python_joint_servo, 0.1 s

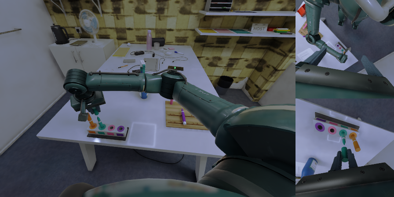R joints 77 13 -78 87 57 -94 75, 534 -12 171, 34 -4 -94, 10 99 -1, 18. L joints 156 0 -99 58 -26 115 -112, 287 -31 613, 0 0 -100, 0 100 0, 110. Torso joints 379. Base. Head -30 41. Camera 103 -42 555, 66 -37 -65, -49 -87 0
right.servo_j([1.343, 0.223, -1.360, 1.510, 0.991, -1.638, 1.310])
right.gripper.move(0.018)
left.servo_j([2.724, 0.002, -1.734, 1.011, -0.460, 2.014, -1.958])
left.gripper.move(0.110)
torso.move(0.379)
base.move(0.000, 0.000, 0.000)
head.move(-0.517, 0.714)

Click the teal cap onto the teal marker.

right.servo_j([1.312, 0.219, -1.377, 1.506, 0.963, -1.613, 1.320])
right.gripper.move(0.000)
